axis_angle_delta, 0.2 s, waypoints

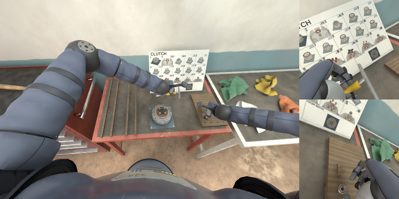R 483 -332 848, 0 0 -100, 93 -37 0, 19, tips 17 23 106, 17 71 107, 6 44 74, -10 40 66, -21 39 60. L 570 -103 928, 4 -34 -94, -100 3 -5, 10, tips 15 -34 124, 23 -60 125, 5 -59 125, -10 -42 56, -22 -42 51. Base. Camera 123 6 1471, 58 5 -82, 8 -100 0

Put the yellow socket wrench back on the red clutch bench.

right position: 0.0 0.0 0.0; gripper: 1.9; thumb: 0.0 0.0 0.0; index: 0.0 0.0 0.0; middle: -0.1 0.0 0.0; ring: 0.0 -0.1 -0.1; little: 0.0 0.0 0.0
left position: 1.1 -1.0 -3.0; rotation: 0.78 -0.41 0.48 9.5; gripper: 0.0; thumb: 0.2 -2.0 -0.7; index: -0.2 0.9 -0.3; middle: 0.0 1.2 -0.6; ring: 0.0 0.0 0.0; little: 0.0 0.0 0.0
base: 0.0 0.0 0.0
